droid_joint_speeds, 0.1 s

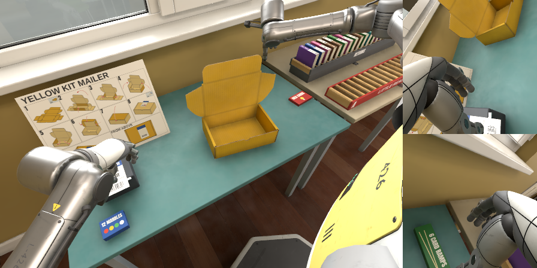R joints 36 80 -47 102 41 -89 106, 601 -620 167, 2 -7 -100, 30 -95 8, 79, tips 11 3 134, 25 98 135, 6 99 135, -12 99 131. L joints 42 60 -47 124 67 -54 -12, 589 160 153, 24 -1 -97, -26 96 -7, 55, tips 13 -15 134, 24 -86 135, 6 -86 135, -11 -86 131. Torso joints 644. Base. Camera 186 230 649, 48 -46 -75, -74 -67 -7

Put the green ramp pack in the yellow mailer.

[0.07, -0.27, 0.02, -0.28, 0.08, -0.41, 0.43, 0.24, 0.000, 0.000, 0.000, 0.000, 0.000, 0.000, 0.000, 0.000, 0.000, 0.000, 0.000, 0.000, 0.00, 0.00, 0.00, 0.01, -0.01, 0.00, 0.00, 0.47, 0.000, 0.000, 0.000, 0.000, 0.000, 0.000, 0.000, 0.000, 0.000, 0.000, 0.000, 0.000, 0.001, 0.000, 0.000, 0.00]
